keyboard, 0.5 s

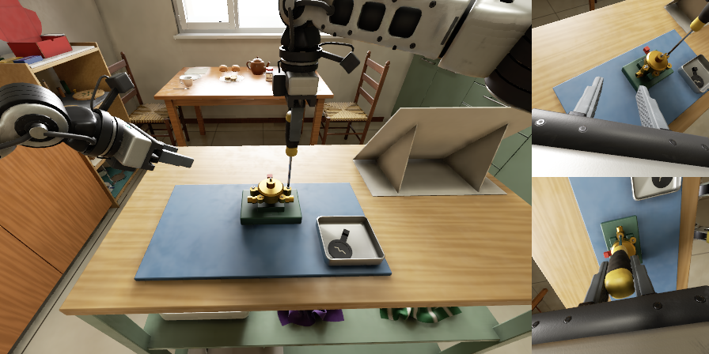R 58 219 409, 0 100 0, 4 0 -100, 29. L -178 253 363, 49 67 55, 75 0 -66, 48. Base. Head -6 40. Camera 478, 0 65 76, 100 0 0

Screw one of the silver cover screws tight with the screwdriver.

R> r4 w1 q50 x10
